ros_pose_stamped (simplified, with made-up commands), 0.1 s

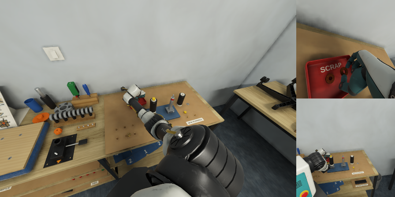R 529 -549 41, 0 -1 -100, 36 -93 1, 11, tips 17 28 107, 18 64 108, 6 44 66, -10 42 59, -21 41 53. Base. Head -51 42. Camera 65 -70 701, 43 -58 -70, -78 -62 3
pose: {position: {x: 0.5285, y: -0.5490, z: 0.0406}, orientation: {x: 0.983, y: 0.184, z: 0.001, w: 0.003}}
gripper: {position: 0.0112}
thumb: {thumb_x: 0.0174, thumb_y: 0.0279, thumb_z: 0.1070}
index: {index_x: 0.0181, index_y: 0.0643, index_z: 0.1079}
middle: {middle_x: 0.0061, middle_y: 0.0439, middle_z: 0.0658}
ring: {ring_x: -0.0100, ring_y: 0.0416, ring_z: 0.0585}
little: {little_x: -0.0213, little_y: 0.0410, little_z: 0.0527}
base: {forward: 0.0000, left: 0.0000, turn_left: 0.000}
head: {pan: -0.896, tilt: 0.739}

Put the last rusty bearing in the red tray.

pose: {position: {x: 0.5278, y: -0.5484, z: 0.0187}, orientation: {x: 0.983, y: 0.184, z: 0.001, w: 0.003}}
gripper: {position: 0.0088}
thumb: {thumb_x: 0.0174, thumb_y: 0.0289, thumb_z: 0.1061}
index: {index_x: 0.0186, index_y: 0.0611, index_z: 0.1067}
middle: {middle_x: 0.0061, middle_y: 0.0438, middle_z: 0.0666}
ring: {ring_x: -0.0101, ring_y: 0.0416, ring_z: 0.0585}
little: {little_x: -0.0214, little_y: 0.0410, little_z: 0.0523}
